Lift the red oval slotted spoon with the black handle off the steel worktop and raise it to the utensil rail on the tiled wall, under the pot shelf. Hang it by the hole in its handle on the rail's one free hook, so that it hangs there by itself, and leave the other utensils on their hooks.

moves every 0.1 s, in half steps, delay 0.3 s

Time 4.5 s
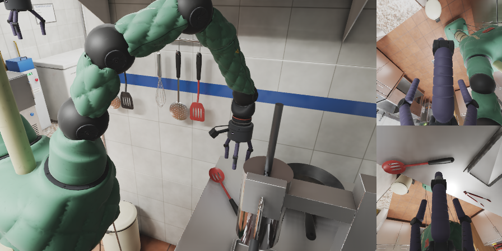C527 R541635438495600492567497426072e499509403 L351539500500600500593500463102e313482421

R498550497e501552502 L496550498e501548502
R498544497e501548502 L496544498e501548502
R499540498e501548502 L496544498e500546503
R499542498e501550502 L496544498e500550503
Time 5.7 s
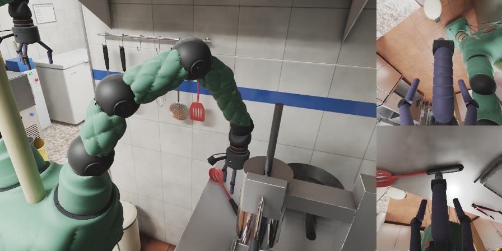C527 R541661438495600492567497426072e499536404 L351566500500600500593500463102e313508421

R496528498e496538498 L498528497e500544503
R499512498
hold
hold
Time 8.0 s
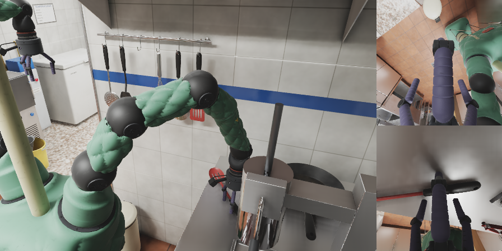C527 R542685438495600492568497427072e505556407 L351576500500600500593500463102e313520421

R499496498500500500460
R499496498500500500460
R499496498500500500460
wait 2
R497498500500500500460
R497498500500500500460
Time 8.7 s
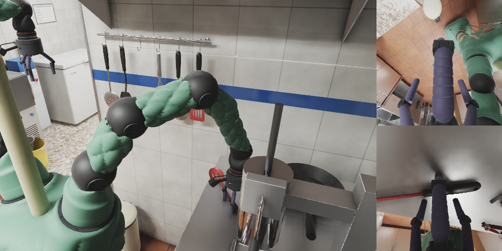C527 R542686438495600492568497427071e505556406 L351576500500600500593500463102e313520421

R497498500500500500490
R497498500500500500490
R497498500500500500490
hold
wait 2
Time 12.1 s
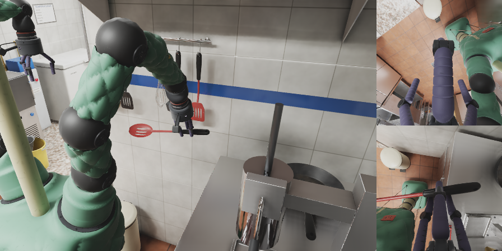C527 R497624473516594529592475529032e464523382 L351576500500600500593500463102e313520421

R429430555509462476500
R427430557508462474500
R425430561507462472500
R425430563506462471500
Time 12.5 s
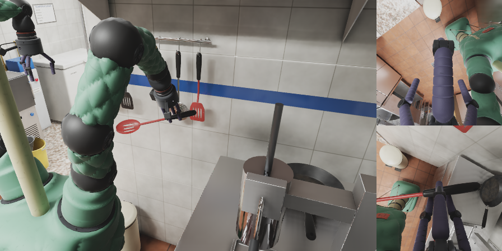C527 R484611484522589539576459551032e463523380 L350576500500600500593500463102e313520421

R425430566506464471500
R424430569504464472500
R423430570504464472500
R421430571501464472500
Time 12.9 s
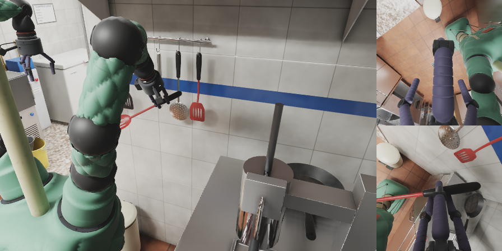C527 R471599495527584548554446564032e463523383 L350576500500600500593500463102e313520421

R419430573500464470500
R418430574496464471500
R418428574492464473500
R421430574491466474500
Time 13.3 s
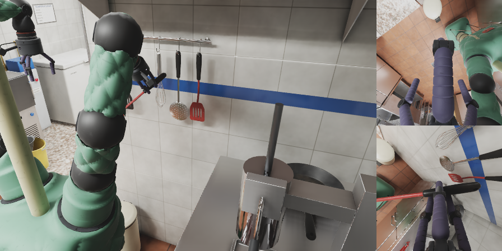C527 R460589506530579554533439572032e461521392 L350576500500600500593500463102e313520421

R425432573490470477500
R432440573493474480500
R443448570494480485500
R457460562496486491500
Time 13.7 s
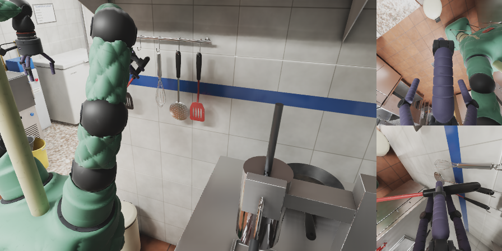C527 R444575521531576558502439579032e455520404 L350576500500600500593500463102e313520421

R470470550498492494500
R482480536
R491486522502498499500
R497490510
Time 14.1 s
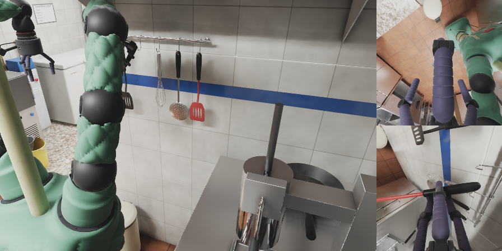C527 R434567533531575558487443581032e448520418 L350576500500600500593500463102e313520421

hold
R500496497
hold
hold
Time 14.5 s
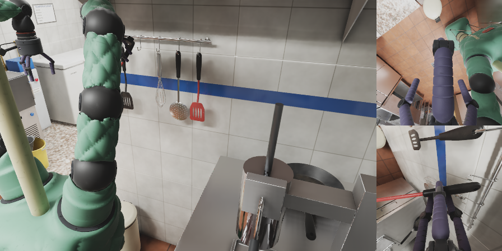C527 R430564540531575558483444581032e445521423 L350576500500600500593500463102e313520421

hold
hold
R505496494
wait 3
R502498496
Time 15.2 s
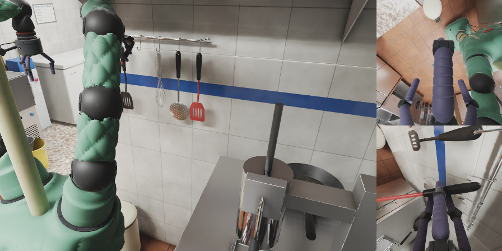C527 R430564540531575559483444581032e445522423 L350576500500600500593500464102e313520421

hold
hold
R504496499497500500500
R508498504496500501500
R511500512494500502500
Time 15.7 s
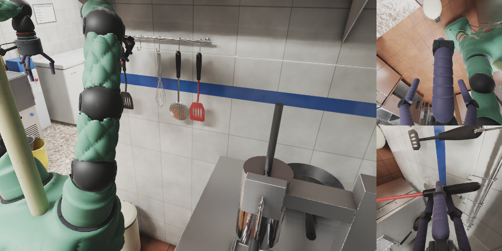C527 R431564540531575559483444581032e445521423 L350576500500600500593500463102e313520421

R513504518491498502500
R516502521490498503500
R516504518490498503500
R511504512488500504500
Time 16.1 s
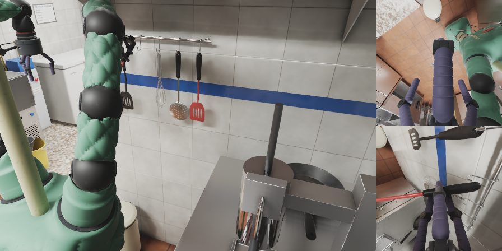C527 R432565541531576557483446582032e445522425 L350576500500600500593500463102e313520421

R508506504488500504500
R504506499488500504500
R503506500490500503500
R503508500
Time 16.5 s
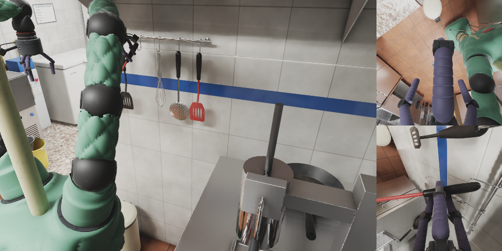C527 R434566545529580552484451585032e444524430 L350576500500600500593500463102e313520421

R503510500
R504514502506500498500
R505518504514500495500
R505518506521500492500
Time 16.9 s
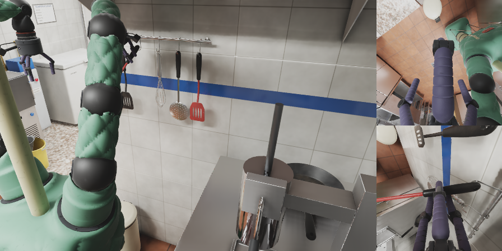C527 R434567545527584546485456589032e444525434 L350576500500600500593500463102e313520421

R505518506527500490500
R506518508532500489500
R506520511533500488500
R507518512533500488500
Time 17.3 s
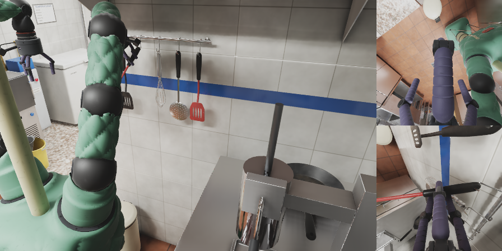C527 R435571547530580552484451586032e444525432 L350576500500600500593500463102e313520421

R507518512533498488500
R507516512533498488500
R507514512532498489500
R508512514532500489500
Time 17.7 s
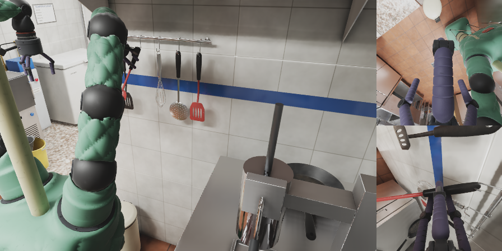C527 R436575549535567566480437575032e446525428 L350576500500600500593500463102e313520421

R508512514532500489500
R509510516532500489500
R509510516530500487500
R509510518530500487500
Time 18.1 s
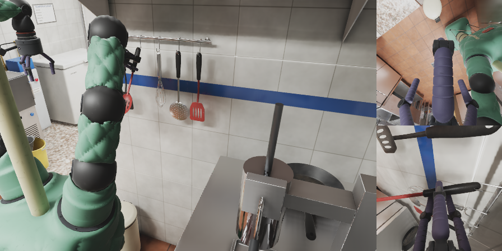C527 R437578552539550577474425561032e446526426 L350576500500600500593500463102e313520421

R510508520533500488500
R511508522535500486500
R511508522538500487500
R512508523536498485500
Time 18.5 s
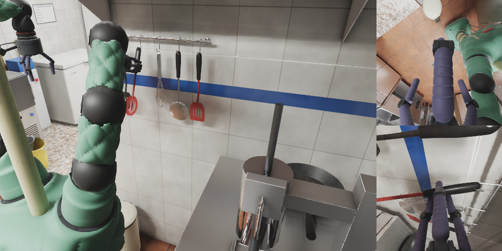C527 R438580555543532585468418547032e445530429 L350576500500600500593500463102e313520421

R510506523535498486500
R509504518529498488500
R506502511521500492500
R504500505512500496500
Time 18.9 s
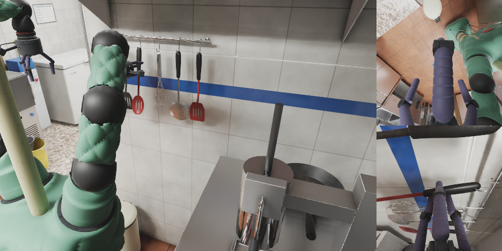C527 R440582560544510589461412529032e444536434 L350576500500600500593500463102e313520421

R503498500
hold
hold
R502496496500500500529
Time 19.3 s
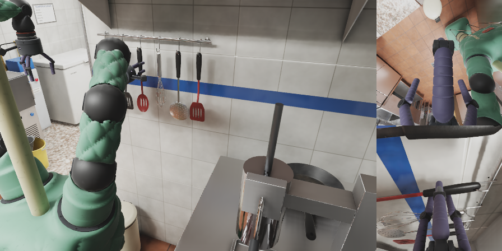C527 R441583563544494590456411516032e444542439 L350576500500600500593500463102e313520421

hold
hold
hold
hold
hold
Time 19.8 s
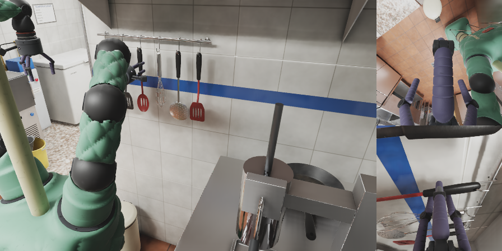C527 R441584563544494590456411515032e444542439 L350576500500600500593500463102e313520421

hold
R499498488
R494498479500500500505
R488498461
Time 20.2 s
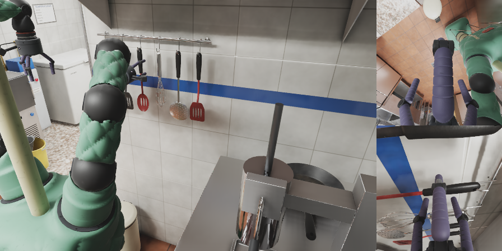C527 R441583563544494590456411515061e444542439 L350576500500600500593500464102e313520421

R484496442500500500512
R483496423
R483496408500500500508
R487498402
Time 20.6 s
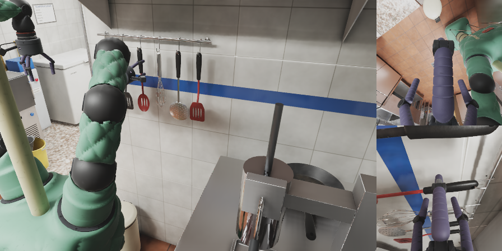C527 R440584560544494590456411515062e444541438 L350576500500600500593500463102e313520421

R491498407500500500503
R494498425
R498498447
R500496470
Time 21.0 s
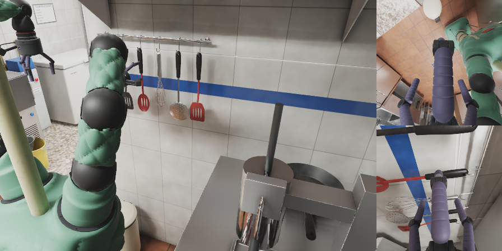C527 R437584546543494590456412515080e444537428 L350576500500600500593500463102e313520421

hold
hold
hold
hold
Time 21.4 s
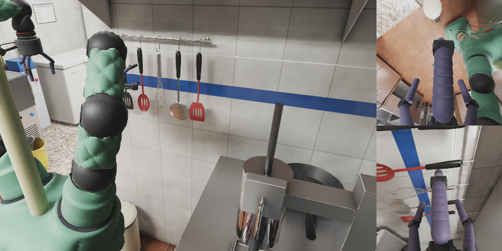C527 R436584536543494590456412515082e445535421 L350576500500600500593500463102e313520421

hold
hold
hold
hold
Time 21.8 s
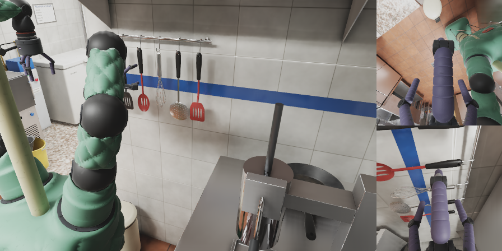C527 R436583536544494590456412515082e445535421 L350576500500600500593500463102e313520421

hold
hold
hold
hold
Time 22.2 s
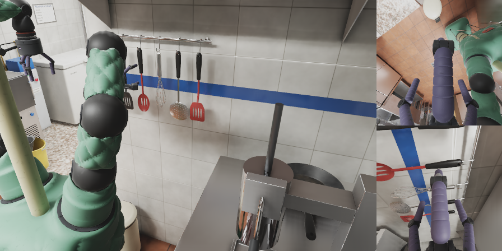C527 R436584536544494590456412515082e445535421 L350576500500600500593500463102e313520421

done
